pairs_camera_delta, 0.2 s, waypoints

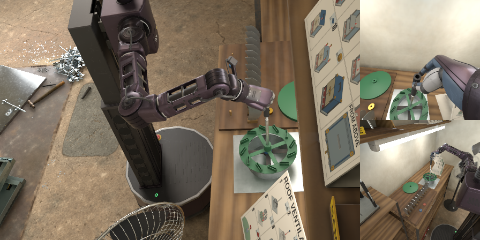R 258 -64 1280, 38 15 91, 89 22 -41, 6, tips 13 25 104, 13 49 105, 6 38 53, -8 36 47, -18 35 43. Base. Camera 1356, -18 -61 -77

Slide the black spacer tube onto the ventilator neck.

position x=+0 y=+2 z=+2 grip=-6 thumb thumb_x=+1 thumb_y=+15 thumb_z=-4 index index_x=+2 index_y=-13 index_z=-5 middle middle_x=+0 middle_y=+0 middle_z=+0 ring ring_x=+0 ring_y=-1 ring_z=+1 little little_x=+1 little_y=-1 little_z=+1 | base forward=+0 left=+0 turn_left=+0.0
